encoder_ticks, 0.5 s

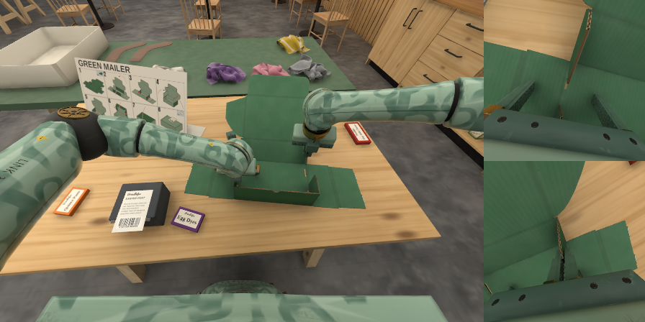R joints 104 37 -114 99 102 -86 105, 532 -221 80, 16 -17 -97, -25 -96 12, 4. L joints 88 13 -110 98 73 -83 119, 496 12 18, 41 -3 -91, -6 -100 0, 109. Torso joints 285. Base. Head 0 53. Camera 160 0 531, 60 0 -80, 0 -100 0
3228,2465,747,3173,3204,1071,3238,4,3049,2199,802,3167,2876,1100,3402,109,285,0,0,2048,2048,2655

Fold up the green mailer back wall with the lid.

3167,2495,682,3377,2904,1078,3630,6,3036,2196,797,3152,2859,1110,3409,110,284,0,0,2048,2046,2654
